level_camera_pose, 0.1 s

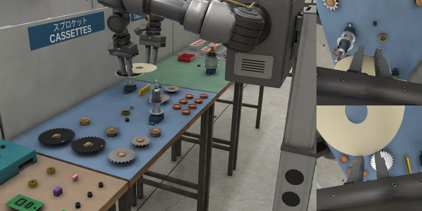R -35 422 1521, -9 99 -13, -82 0 57, 22. L -127 422 1383, 10 99 13, -82 1 57, 22. Base. Camera 648, 0 38 93, 100 0 0
R491605630491599487418500557022 L468605596510599513418501557022 B500500500

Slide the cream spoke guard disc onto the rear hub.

R491605629490599486418500557022 L469605597510598515418500557022
